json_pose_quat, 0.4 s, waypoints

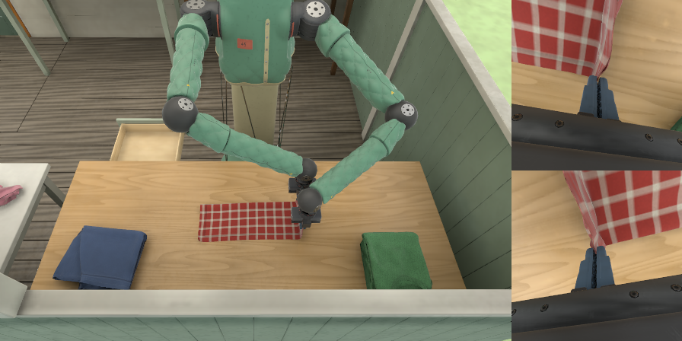R 678 198 904, 0 1 -100, -1 -100 -1, 3. L 811 200 902, 0 1 -100, 1 100 1, 3. Base. Camera 1388 0 2116, -57 0 -82, 0 100 1
{"right": {"position": [0.678, 0.198, 0.904], "rotation": [0.006, -1.000, 0.005, 0.000], "gripper": 0.003}, "left": {"position": [0.811, 0.200, 0.902], "rotation": [0.001, -0.004, -1.000, -0.004], "gripper": 0.003}, "base": [0.000, 0.000, 0.000]}

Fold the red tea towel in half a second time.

{"right": {"position": [0.679, 0.157, 0.941], "rotation": [0.009, -1.000, 0.005, 0.001], "gripper": 0.000}, "left": {"position": [0.812, 0.159, 0.939], "rotation": [0.001, -0.004, -0.999, -0.046], "gripper": 0.001}, "base": [0.000, 0.000, -0.001]}
